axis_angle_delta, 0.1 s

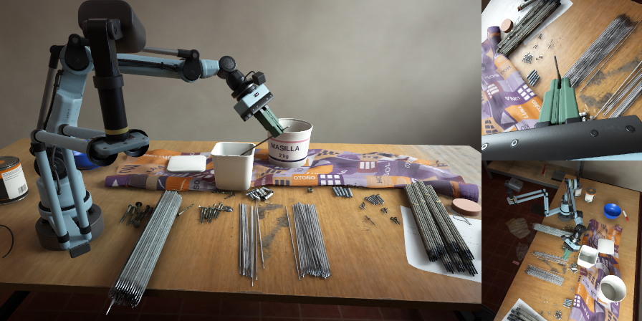R 481 -280 244, 31 -60 -73, -95 -15 -28, 3. Camera -148 -848 532, 60 69 -41, 75 -66 -1

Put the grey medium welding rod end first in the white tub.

position: 0.1 2.7 -1.4; rotation: -0.99 0.12 -0.01 4.3; gripper: 0.0
